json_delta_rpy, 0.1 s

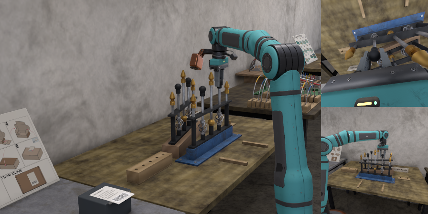R 626 -352 1057, 1 -1 -100, -17 98 -1, 30. Base. Camera -493 1232 1410, 67 -70 -23, -73 -68 -3

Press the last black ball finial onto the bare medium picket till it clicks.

{"arm": {"grip": 0.00}}
